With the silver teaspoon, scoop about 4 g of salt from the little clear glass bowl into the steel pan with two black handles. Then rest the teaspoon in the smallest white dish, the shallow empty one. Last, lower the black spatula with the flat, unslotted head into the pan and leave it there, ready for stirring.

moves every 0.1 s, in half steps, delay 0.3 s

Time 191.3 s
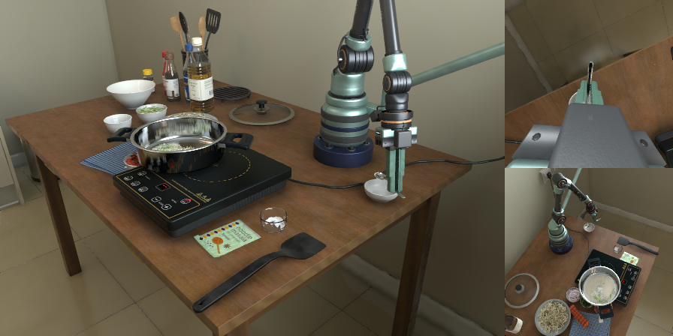C527 R579627464504598480402500481007

hold
R498510499497500501500
R498520499496498500500
R500522500494498498500
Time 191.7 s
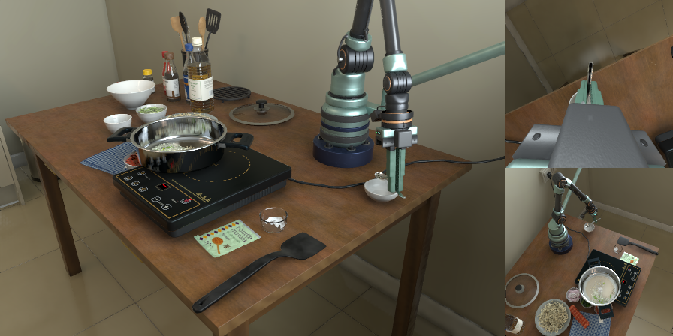C527 R579627464504598480402500482007

R499522502494500498500
R499520502
R498514499500500500500
R498508499
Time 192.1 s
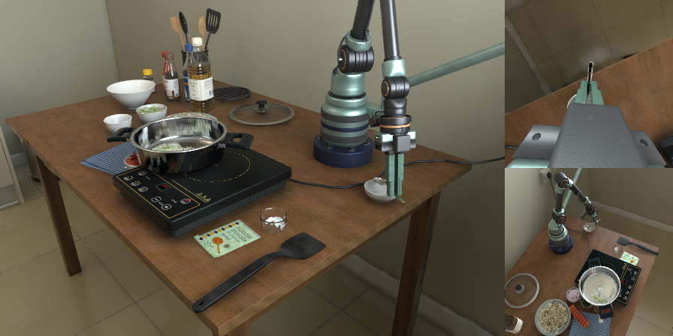C527 R578631464505597476402500481007

hold
hold
hold
R500500500500500500513
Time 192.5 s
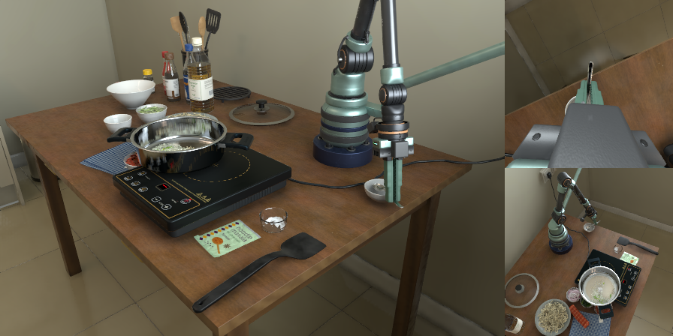C527 R578634464505597476402500481007

hold
hold
hold
hold
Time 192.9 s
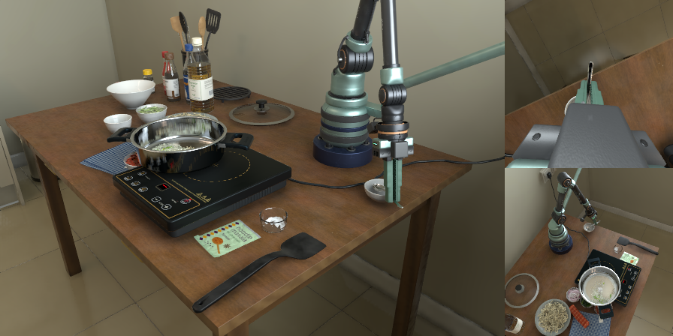C527 R578634464505597475402500481011

hold
R502482501503500499500
R500464500506500502506
R497446501507504500500
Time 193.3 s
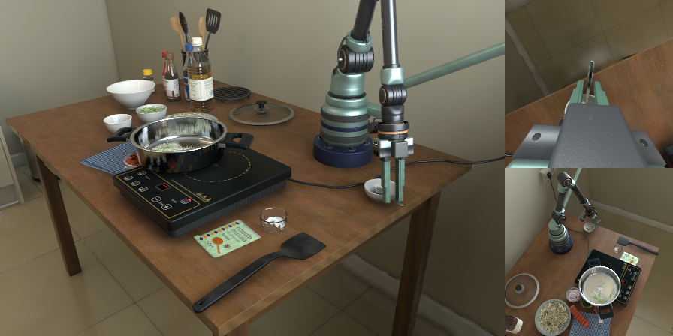C527 R578634464505597476402500481020

R490436501508514498522
R464440493508542495500
R433452485510570492513
R414472482508586491500
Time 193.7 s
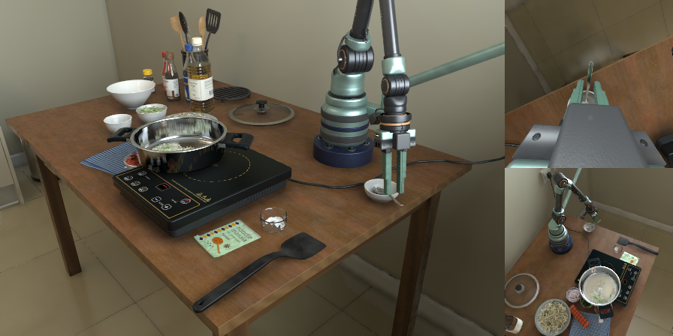C527 R578625464504598479401500484034

R402492482508590491513
R393504481508592491500
R390512479507594493512
R385518478505592492500
